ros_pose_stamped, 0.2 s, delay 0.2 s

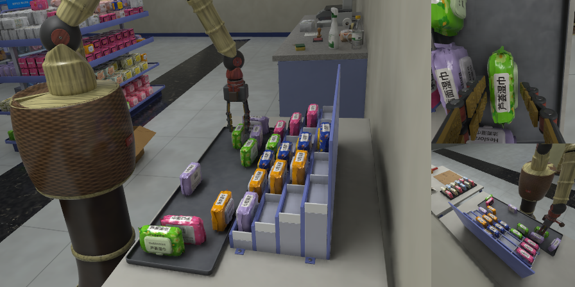R 554 292 84, 0 -1 -100, -99 14 0, 52. Base. Camera 780 -1194 678, -20 89 -40, 98 17 -10
pose: {position: {x: 0.5542, y: 0.2924, z: 0.0839}, orientation: {x: 0.657, y: -0.754, z: 0.001, w: 0.003}}
gripper: {position: 0.0524}
base: {forward: 0.0000, left: 0.0000, turn_left: 0.000}

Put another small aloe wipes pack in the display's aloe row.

pose: {position: {x: 0.5533, y: 0.2927, z: 0.0798}, orientation: {x: 0.658, y: -0.753, z: 0.001, w: 0.002}}
base: {forward: -0.0001, left: 0.0000, turn_left: 0.000}
